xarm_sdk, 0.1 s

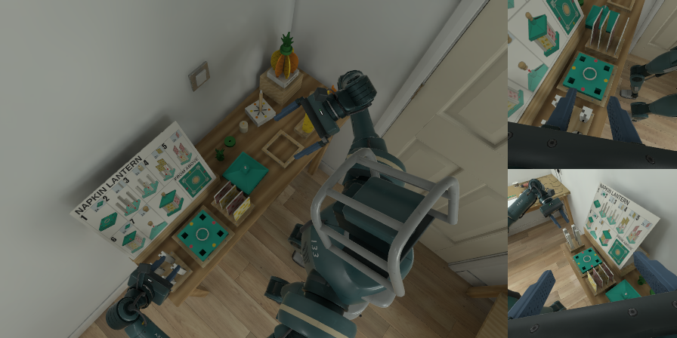R 300 -171 501, 57 62 -53, 78 -62 11, 110. L 478 255 242, 0 -69 -72, -100 6 -6, 44. Base. Camera 205 239 1247, 17 -35 -92, -90 -44 1
right.set_servo_cartesian([299.7, -171.4, 501.1, 168.1, -56.9, 61.4])
right.set_gripper_position(850)
left.set_servo_cartesian([477.9, 255.5, 242.1, -175.2, -43.8, -96.8])
left.set_gripper_position(337)
base.move(0.0, 0.0, 0.0)

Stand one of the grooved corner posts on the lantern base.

right.set_servo_cartesian([299.8, -171.5, 501.1, 168.1, -56.9, 61.4])
left.set_servo_cartesian([482.6, 258.7, 209.9, -178.3, -42.6, -103.0])
base.move(-0.1, 0.0, 0.0)
